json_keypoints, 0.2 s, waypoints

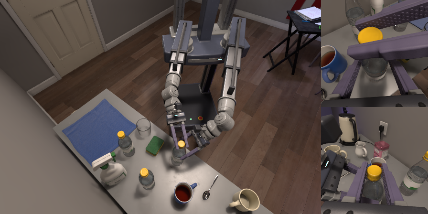R 770 -293 214, 94 11 -32, 12 -99 0, 31. L 762 -294 137, 20 -74 -65, -97 -26 -1, 61. Camera 1027 -389 868, -58 3 -81, 8 100 -2
{"right": {"points": [657.0, -305.7, 252.5, 766.8, -267.3, 213.5, 772.7, -317.8, 213.7]}, "left": {"points": [737.6, -205.2, 214.5, 723.1, -304.1, 136.9, 800.9, -283.0, 137.3]}}

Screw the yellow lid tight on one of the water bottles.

{"right": {"points": [656.0, -305.2, 251.7, 765.5, -260.1, 213.4, 772.5, -325.6, 213.0]}, "left": {"points": [737.6, -205.8, 214.2, 715.5, -307.6, 136.5, 811.1, -280.0, 136.9]}}
